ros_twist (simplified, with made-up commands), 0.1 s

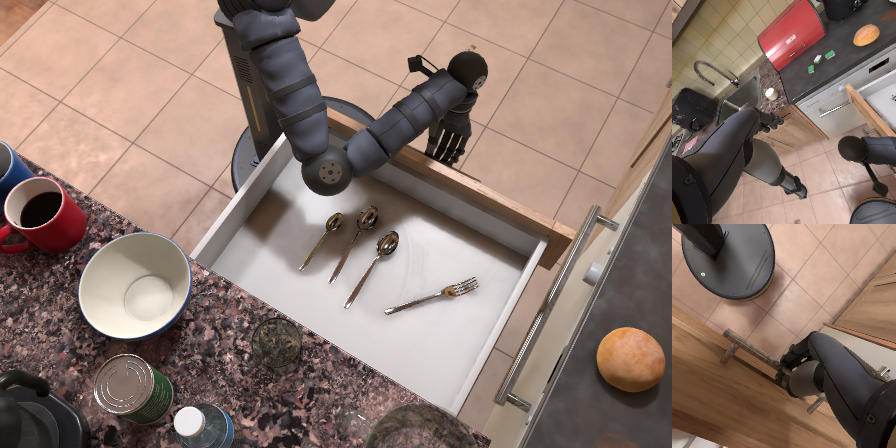R 418 -223 903, -9 -77 -63, 7 63 -77, 1, tips 15 42 123, 20 58 125, 4 58 125, -12 61 122, -28 60 110. L 439 -53 1331, 0 0 -100, -100 0 0, 96, tips 15 12 123, 21 -106 124, 4 -106 125, -13 -107 122, -28 -104 102. Camera 563 -901 2063, -20 37 -91, 91 42 -3

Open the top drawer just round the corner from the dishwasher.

right_twist: {linear: {x: 0.000, y: 0.006, z: 0.000}, angular: {x: 0.00, y: 0.00, z: 0.00}}
right_gripper: {position: 0.000}
right_thumb: {thumb_x: 0.000, thumb_y: 0.000, thumb_z: 0.000}
right_index: {index_x: 0.000, index_y: 0.000, index_z: 0.000}
right_middle: {middle_x: 0.000, middle_y: 0.000, middle_z: 0.000}
right_ring: {ring_x: 0.000, ring_y: 0.000, ring_z: 0.000}
right_little: {little_x: 0.000, little_y: 0.000, little_z: 0.000}
left_twist: {linear: {x: 0.000, y: 0.000, z: 0.000}, angular: {x: 0.00, y: 0.00, z: 0.00}}
left_gripper: {position: 0.096}
left_thumb: {thumb_x: 0.000, thumb_y: 0.000, thumb_z: 0.000}
left_index: {index_x: 0.000, index_y: 0.000, index_z: 0.000}
left_middle: {middle_x: 0.000, middle_y: 0.000, middle_z: 0.000}
left_ring: {ring_x: 0.000, ring_y: 0.000, ring_z: 0.000}
left_little: {little_x: 0.000, little_y: 0.000, little_z: 0.000}
